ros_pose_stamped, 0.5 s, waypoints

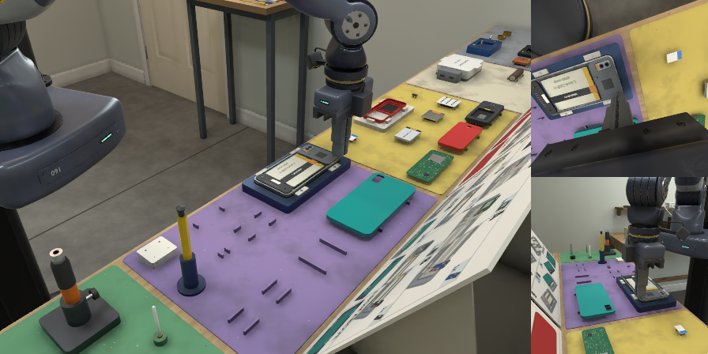R 562 241 46, 1 -1 -100, 32 95 0, 2. Base. Camera 713 -456 449, -33 77 -55, 92 38 -1
pose: {position: {x: 0.5620, y: 0.2407, z: 0.0461}, orientation: {x: 0.162, y: 0.987, z: -0.003, w: 0.008}}
gripper: {position: 0.0022}
base: {forward: 0.0000, left: 0.0000, turn_left: 0.000}

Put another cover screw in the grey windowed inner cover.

pose: {position: {x: 0.5563, y: 0.2409, z: 0.0466}, orientation: {x: 0.157, y: 0.987, z: -0.004, w: 0.011}}
gripper: {position: 0.0058}
base: {forward: 0.0003, left: 0.0007, turn_left: 0.000}
